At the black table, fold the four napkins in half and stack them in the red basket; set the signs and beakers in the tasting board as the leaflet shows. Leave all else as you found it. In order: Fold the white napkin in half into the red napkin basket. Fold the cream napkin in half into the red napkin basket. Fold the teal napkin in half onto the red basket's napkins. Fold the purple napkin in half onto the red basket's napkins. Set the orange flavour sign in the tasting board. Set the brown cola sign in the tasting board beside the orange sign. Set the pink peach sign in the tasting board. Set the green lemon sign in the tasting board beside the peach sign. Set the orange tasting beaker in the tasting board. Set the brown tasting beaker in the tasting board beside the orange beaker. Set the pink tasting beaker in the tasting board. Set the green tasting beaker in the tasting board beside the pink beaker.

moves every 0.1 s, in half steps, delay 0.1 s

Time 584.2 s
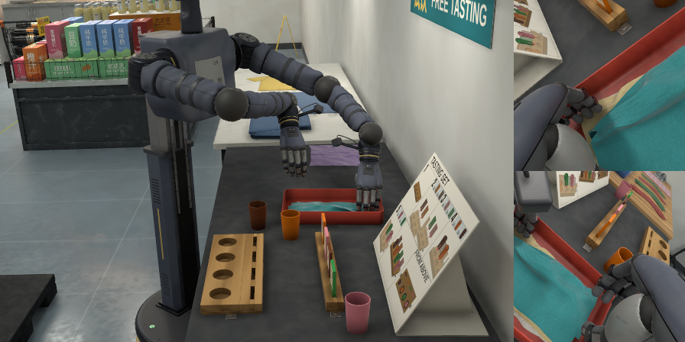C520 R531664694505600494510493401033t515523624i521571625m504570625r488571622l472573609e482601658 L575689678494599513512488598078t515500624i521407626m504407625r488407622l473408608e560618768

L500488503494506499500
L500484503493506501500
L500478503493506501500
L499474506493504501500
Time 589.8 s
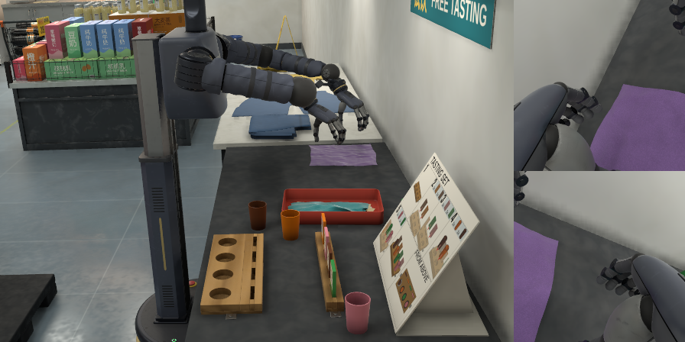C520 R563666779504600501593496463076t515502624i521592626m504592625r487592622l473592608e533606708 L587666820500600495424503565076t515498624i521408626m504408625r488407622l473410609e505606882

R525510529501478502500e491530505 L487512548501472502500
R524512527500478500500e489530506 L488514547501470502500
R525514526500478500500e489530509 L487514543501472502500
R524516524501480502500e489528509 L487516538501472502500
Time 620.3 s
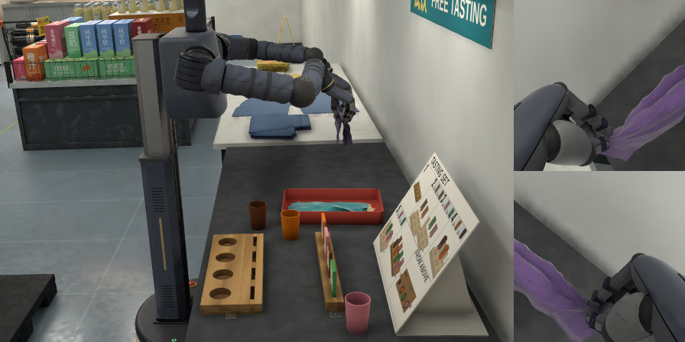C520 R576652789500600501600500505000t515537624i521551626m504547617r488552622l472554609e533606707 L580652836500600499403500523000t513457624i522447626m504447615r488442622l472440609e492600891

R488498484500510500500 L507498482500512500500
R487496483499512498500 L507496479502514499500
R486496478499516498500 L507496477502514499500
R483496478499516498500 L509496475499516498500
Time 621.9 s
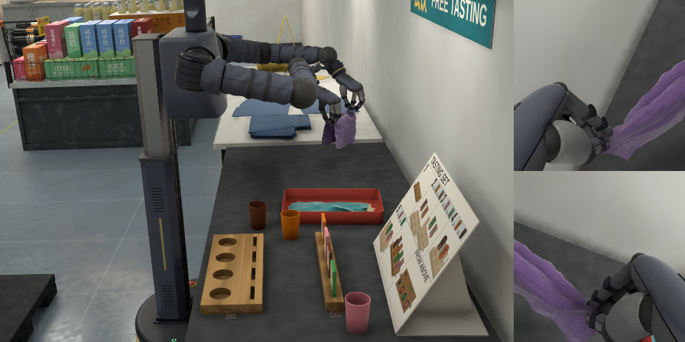C520 R563649773504600498592495461000t515537624i521551626m504547617r488552622l472554609e534605703 L587649814503600498423504564000t513457624i522447626m504447615r488442622l472440609e506604882

R485496484500516500500e503488500 L508496468499518498500
R485496484499516498500e503486500 L508496468499518498500
R485496484497516500500e504480502 L506496468499518498500
R483494485497518500500e505472504 L507494469499516498500
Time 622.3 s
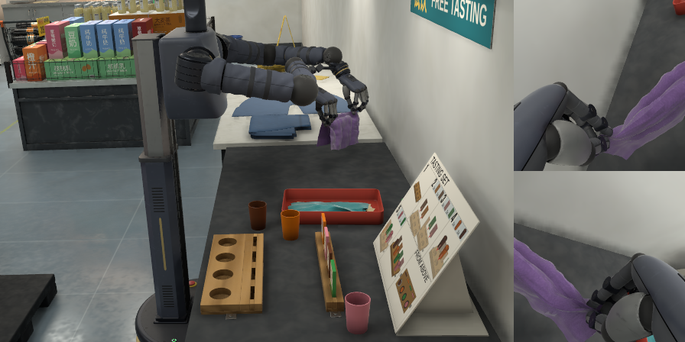C520 R559648770505600497587495451000t515537624i521551626m504547617r488552622l472554609e534603703 L589648807504600497432505573000t513457624i522447626m504447615r488442622l472440609e511605878

R485496487499518498500e505466504 L507496467499516498500m501506496
R486496485500516500500e505460504 L507496467499518498500
R486496485498516501500e504464502 L506496465499518498500
R486494485497516500500e503464508 L506496465499516498500
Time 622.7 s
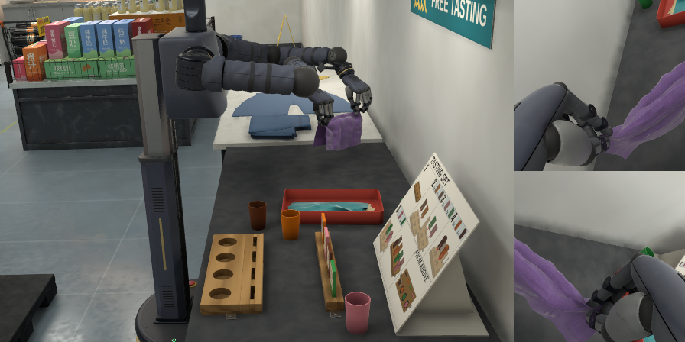C520 R556647767505600496580494440000t515537624i521551626m504547617r488552622l472554609e535596704 L590647800504600495442506582000t513457624i522447626m505447615r488442622l472440609e515606874

R487494487497516500500e502468503 L506496465499516498500
R487496487500516500500e501474504 L506496468500518500500
R487496487500516500500e501474504 L506496468500516500500
R490498487497514500500e502476506 L504498469499514498500
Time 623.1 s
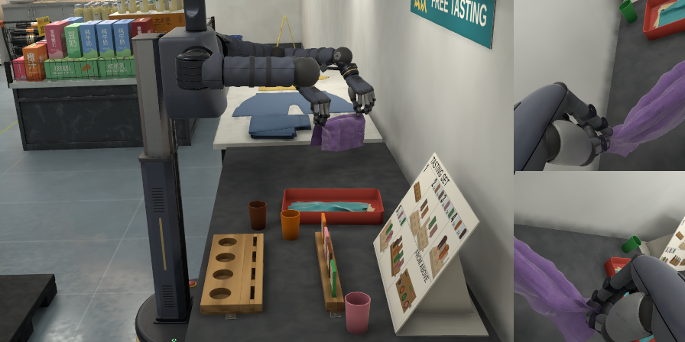C520 R554646764505600494572493431000t515537624i521551626m504547617r488552622l472554609e536589705 L591646792504600494453507588000t513457624i522447626m505447615r488442622l472440609e520607868

R493498491497512500500e499480506 L503498475499512498500
R494496495500510500500e500484503 L504494482499510498500
R495496496500506500500 L501498489
R496498498498504501500 L499500493500504500500
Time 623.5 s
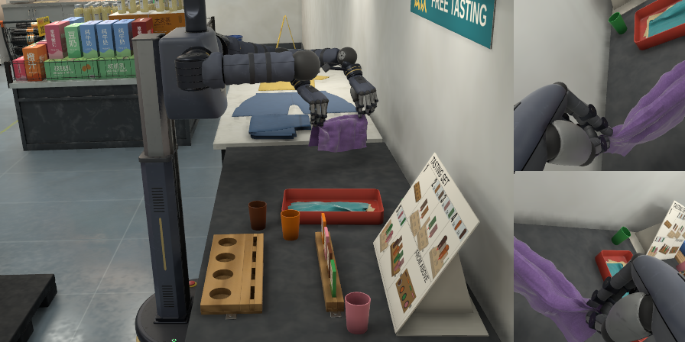C520 R552646762505600493565492424000t515537624i521551626m504547617r488552622l472554609e536585706 L592646787504600493462508592000t513457624i522447626m505447615r488442622l472440609e523608864

hold
R499500498500500500500
R499500498 L500500500
hold
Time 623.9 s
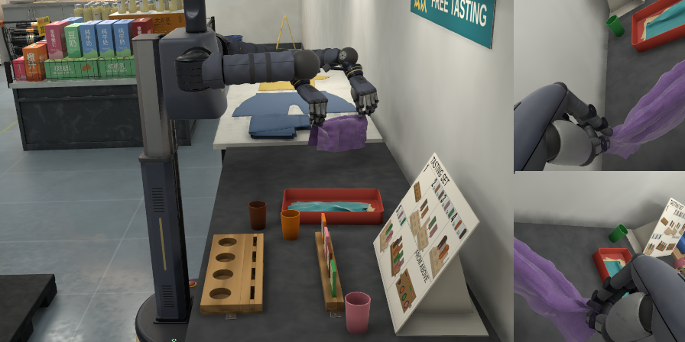C520 R551645761504600492564491423000t515537624i521551626m504547617r488552622l472554609e536585706 L592646786504600493463508593000t513457624i522447626m505447615r488442622l472440609e524608863

hold
hold
B500500496
B500500485
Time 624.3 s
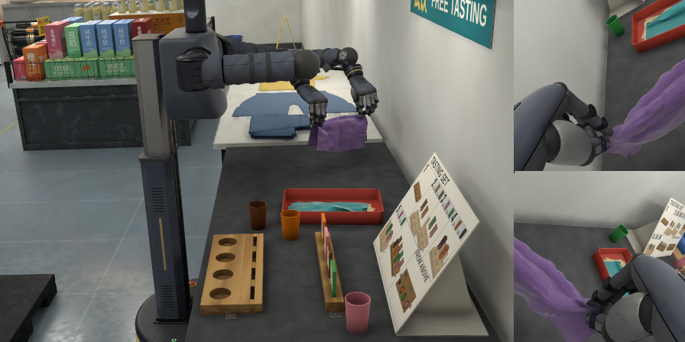C520 R551645761504600492564491423000t515537624i521551626m504547617r488552622l472554609e536585706 L592646786504600493463508593000t513457624i522447626m505447615r488442622l472440609e524608863

B500500471
L501500494 B500500458
R501500494 B500500448
L501498494 B500500438
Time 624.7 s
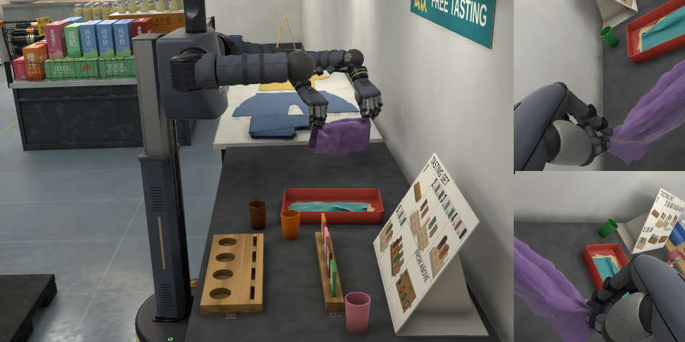C520 R551645751504600492556491418000t515537624i521551626m504547617r488552622l472554609e532585699 L594646771503600492472508596000t513457624i522447626m505447615r488442622l472440609e531608857

R498500497 B500500431
B500500426
L499500498 B500500424
B500500423
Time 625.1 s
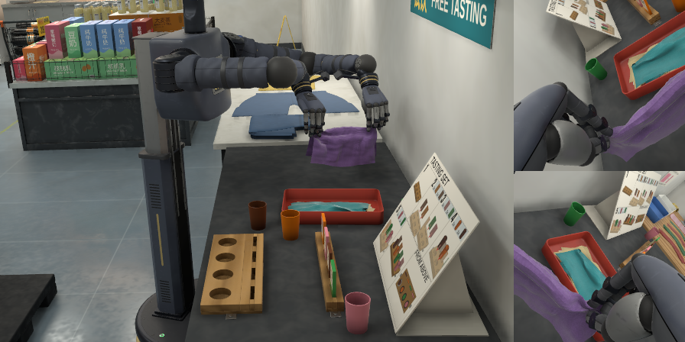C520 R547645731502600491541491409000t515537624i521551626m504547617r488552622l472554609e517585682 L593646743502600492490508599000t513457624i522447626m505447615r488442622l472440609e549608836

B500500425
B500500430
Rm501496497 B500500438
B500500447
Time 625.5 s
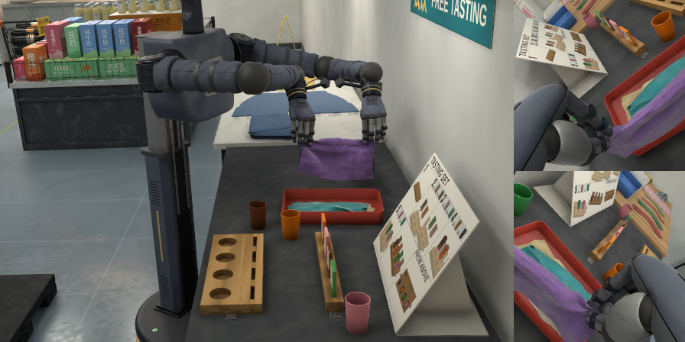C520 R536645705500600491517492402000t515537624i521551626m504547617r488552622l472554609e498585666 L584646705500600492514508599000t513457624i522447626m505447615r488442622l472440609e563608810

B500500458
R501498502 L502500503 B500500470
B500500484
R502500503 L502500506
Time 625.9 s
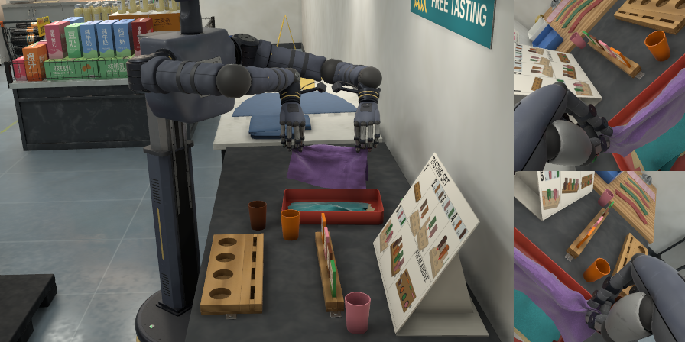C520 R529645694499600492506492401000t516536624i521551626m506548617r488552622l472554609e485585659 L576646689499600492526508596000t513457624i522447626m505447614r488442622l472440609e568608793

R501500504
hold
hold
hold
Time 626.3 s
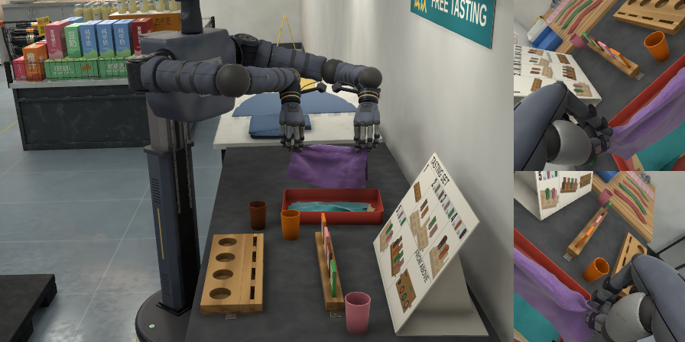C520 R529645694499600491505491401000t516536624i521551626m506548617r488552622l472554609e484585659 L577646690499600492526508596000t513457624i522447626m505447614r488442622l472440609e568608792

hold
hold
hold
hold
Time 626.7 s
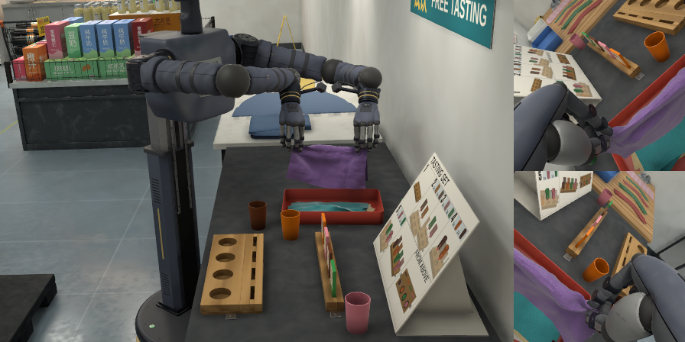C520 R529645694499600491506491401000t516536624i521551626m506548617r488552622l472554609e484585659 L576646690499600492526508596000t513457624i522447626m505447614r488442622l472440609e568608792

hold
hold
hold
hold
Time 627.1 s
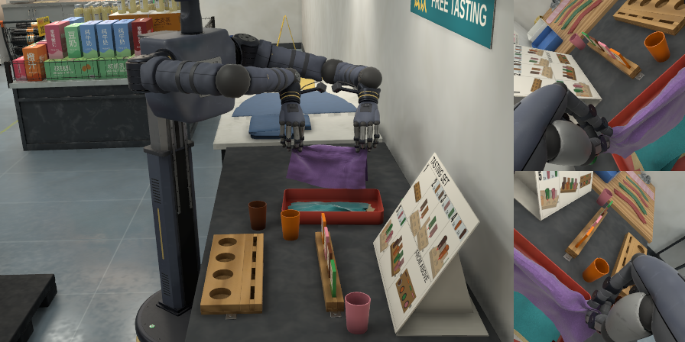C520 R529645694499600491506491401000t516536624i521551626m506548617r488552622l472554609e484585659 L576646689499600492526508596000t513457624i522447626m505447614r488442622l472440609e568608792

hold
hold
hold
hold
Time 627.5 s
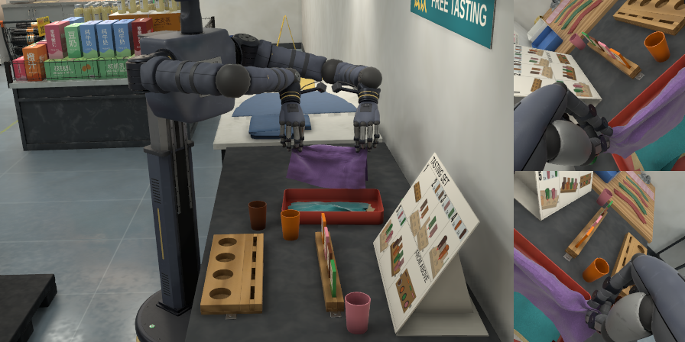C520 R529645694499600491506491401000t516536624i521551626m506548617r488552622l472554609e484585659 L576646689499600492526508596000t513457624i522447626m505447614r488442622l472440609e568608792

hold
R500502500
R500504500503498500500e498490497 L501500502502498499500
R500506503507498499500e496484495 L501504502504498499500
R500506503509500498500e495486494 L500506503507500499500
R501510502509500498500e494488492 L502510503512500499500
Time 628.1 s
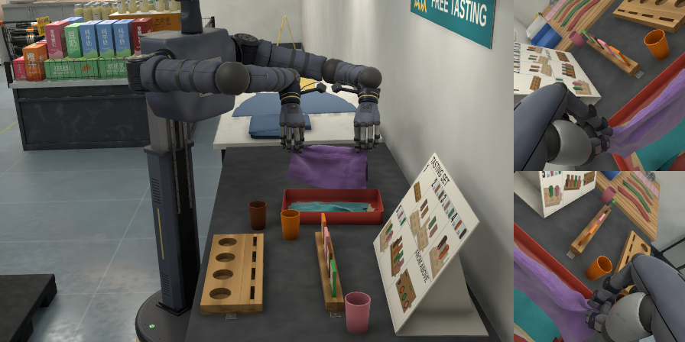C520 R530646695499600495506495400000t516536624i521551626m506548617r488552622l472554609e484583659 L577646690499600494525506597000t513457624i522447626m505447614r488442622l472440609e568608792

R502512503512500499500e493490491 L504512505513500497500
R502512503514500499500e493492491 L504512505514500499500
R501512504514500499500e493496491 L502514503513500500500
R501514504513500500500e493500491 L502514503513500500500
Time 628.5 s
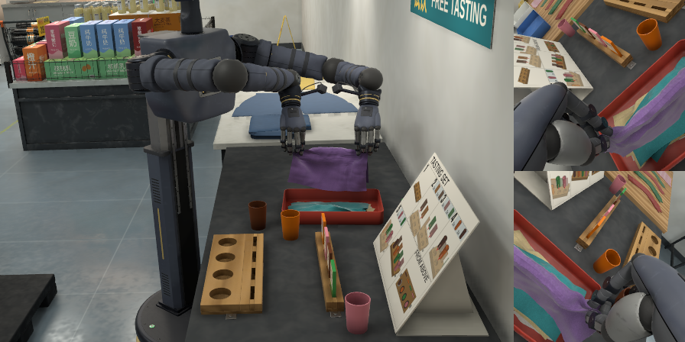C520 R530649696501600504506504400000t516536624i521551626m506547617r488552622l472554609e483581657 L577649691500600504525496597000t513457624i522447626m505447614r488442622l472440609e569607789

R502514503514500499500e493508491 L502512503513500497500
R502512503514500499500e491514485 L502512503513500497500
R501512504514500499500 L502514503514500499500
R501516504513500497500 L501514504514500499500
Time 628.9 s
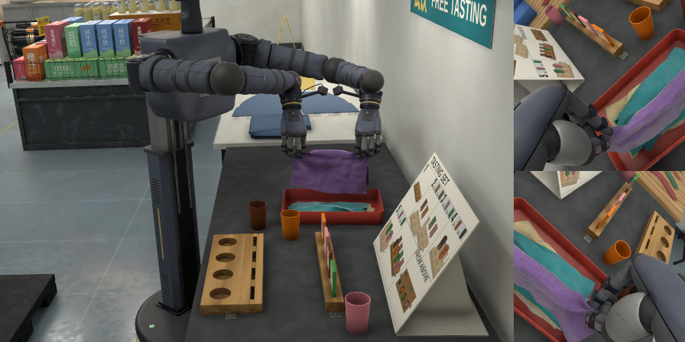C520 R531652697501599514506514401000t516536624i521551626m506547617r488552622l472554609e481583655 L578652692501599513525487596000t513457624i523447626m505447614r488442622l472440609e569605786

R501516504512500499500 L502516506513500497500
R504512505514500499500 L504512505513500497500
R504514505514500499500 L504514505514500499500
R501514504514500499500 L502514503514500499500
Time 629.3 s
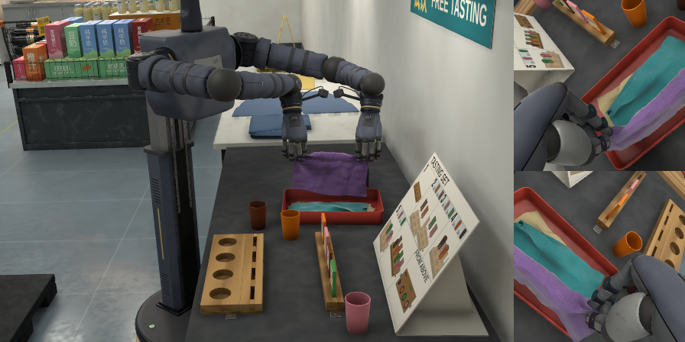C520 R532655698502597524506524403000t516536624i521551626m506547617r488552622l472554609e479586652 L579655694502597524525477594000t513457624i523447626m505447614r488442622l472440609e568604782

R501514504512500499500e486528485 L502512503512500499500
R500512503512500499500 L502510503510500500500
R500508503509500498500 L501510504510500500500
R501504502504500499500 L501506502
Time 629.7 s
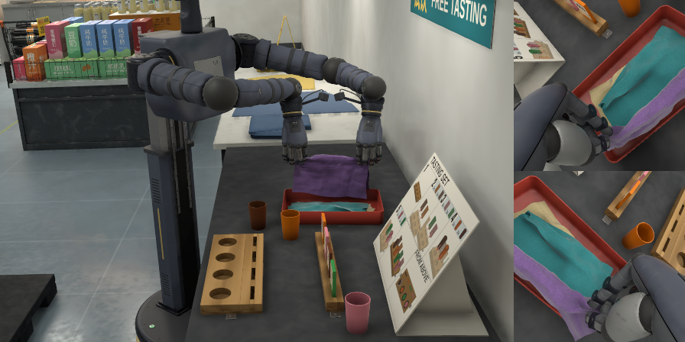C520 R532658699503595532506532405000t516536624i521551626m506547617r488552622l472554609e476591649 L579658695503595532524468592000t513457624i523447626m505447614r488442622l472440609e568604778

R500504503503500500500 L501504502503500498500
L500500500502500499500
hold
L500500500
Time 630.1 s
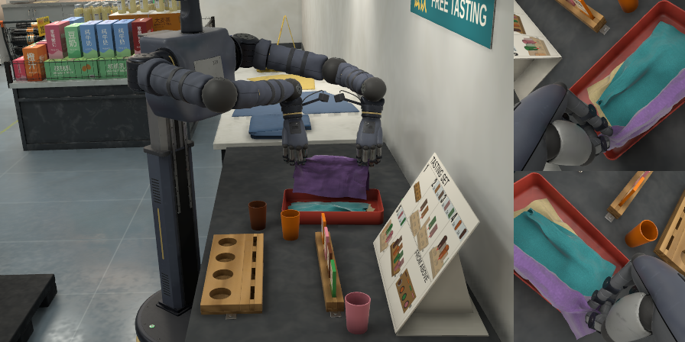C520 R532658700503594534507534406000t516536624i521551626m506547617r488552622l472554609e475592649 L579658695503594534524466591000t513457624i523447626m505447614r488442622l472440609e568604776

hold
hold
R500500500
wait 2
R500500503 L500498500500502500500
R499498506500502500500 L500498500500504500500
R500496510500506500500 L498498501500506500500
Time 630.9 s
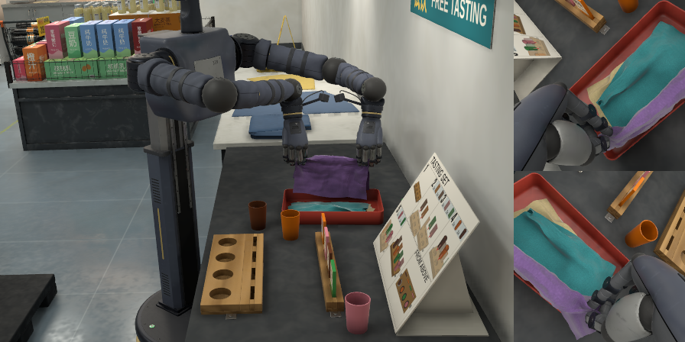C520 R532658700503594534507534406000t516536624i521551626m506547617r488552622l472554609e476592649 L579658695504594534525466591000t513457624i523447626m505447614r488442622l472440609e568604776

R501494514500508500500 L500498503500508500500
R500494520500510500500 L500498503500510500500
R502494522500512500500 L500498503500512500500
R502496522501512502500 L498498504500512500500
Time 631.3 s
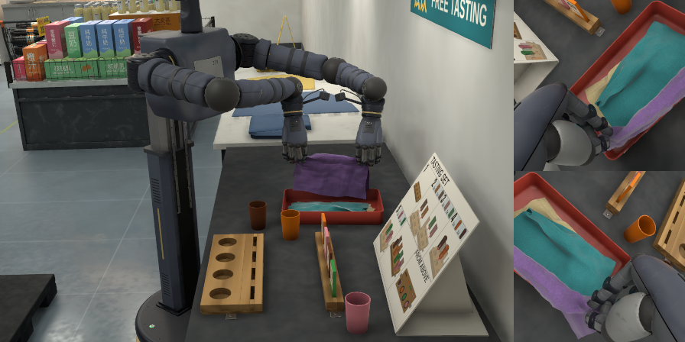C520 R532657703505594534501534406000t516536624i521551626m506547617r488552622l472554609e477592651 L579658696505594534530466589000t513457624i523447626m505447614r488442622l472440609e567604776

R501496524501512502500 L498498504500512500500
R500498523500512500500 L498498504500512500500
R503498523500510500500 L498500504500512500500
R503500523502510499500 L498500504500512500500
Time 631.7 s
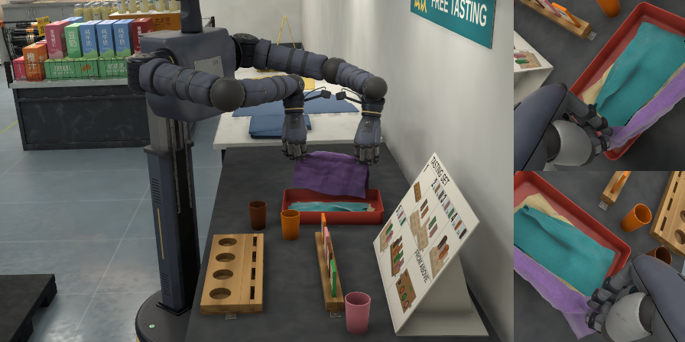C520 R533657708508594533492534406000t516536624i521551626m506547617r488552622l472554609e481593655 L579658696508594533538466586000t513457624i523447626m505447614r488442622l472440609e567604776

R503504523502510499500 L498502504500512500500
R502508522500512500500 L498502504500510500500
R502510519500510500500e511518517 L496502505500510500500
R502512519500508500500e508528517 L498504507500510500500
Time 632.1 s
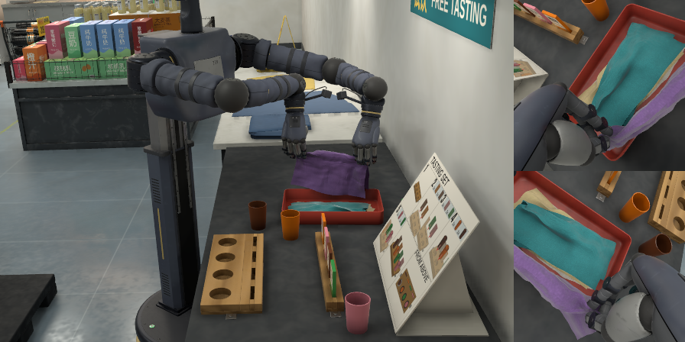C520 R534657712511594533485534407000t516536624i521551626m506547617r488552622l472554609e483595659 L579658697511594532545466583000t513457624i523447626m505447614r488442622l472440609e567604776

R502514516500508500500e506532518 L498504504500508500500
R501518512500506500500 L500504503500506500500
R501522507500504500500 L498508501
R500522503 L498510501
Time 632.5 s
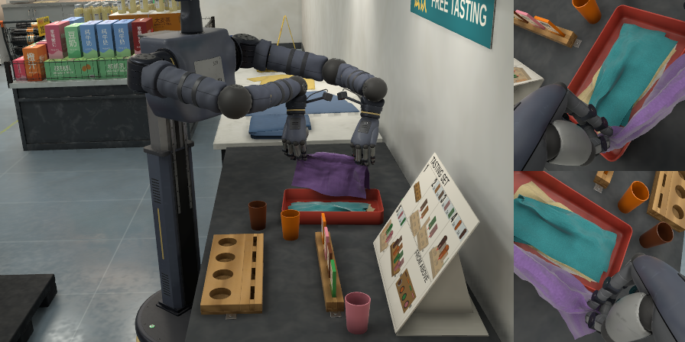C520 R535661716513594532480534408000t516536624i521551626m506547617r488552622l472554609e485600662 L578659698513594531550466580000t513457624i523447626m505447614r488442622l472440609e567605777

R499522498e496524501 L500510500
R498522494500496500500e490532497 L500510497500498500500
R497520490e489524493 L501510494500496500500
R496516485500494500500e490514490 L501510494500494500500
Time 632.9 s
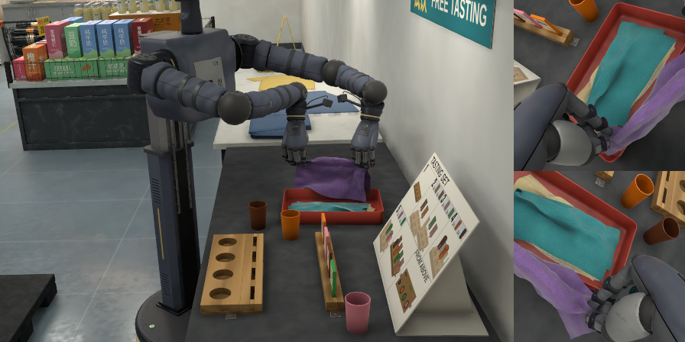C520 R535665716512594532480534408000t516536624i521551626m506547617r488552622l472554609e484605662 L578661698513594532550466580000t513457624i523447626m505447614r488442622l472440609e567606776

R497512482500492500500 L501512494500492500500
R497508480502490499500 L502510493500490500500
R497506480502490499500 L502510493502490499500
R496504478502492499500 L501510492502492499500
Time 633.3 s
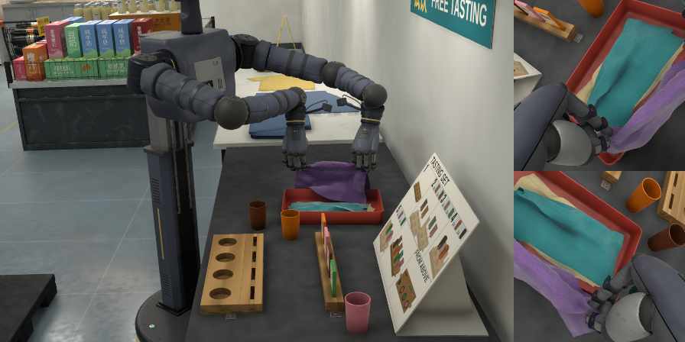C520 R534668712511594533485535407000t516536624i521551626m506547617r488552622l472554609e481607659 L579664697511594532545466583000t513457624i523447626m505447614r488442622l472440609e567607775

R496504478502492499500 L500508490502492499500
R496504475500492500500 L501508492502492499500
R497504477500492500500 L503510490501492502500
R498506478500492500500 L501512489501494502500
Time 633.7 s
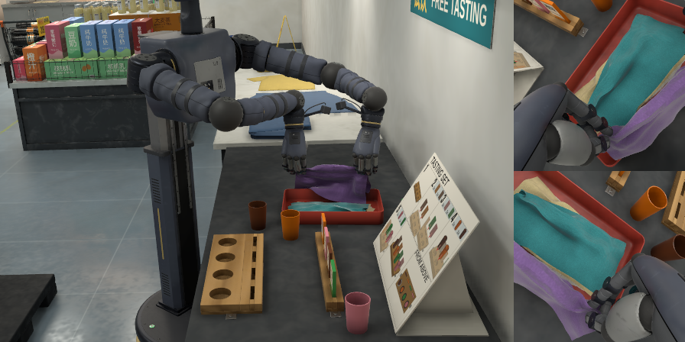C520 R533669708510593535490536407000t516536624i521551626m506547617r488552622l472554609e478607655 L579665695510593534540465585000t513457624i523447626m505447614r488442622l472440609e566608774

R497508480503494500500 L500512487502494499500
R497508477503496500500 L497512487502494499500
R496508478502494499500 L497514487
R496508478 L500516487500496500500
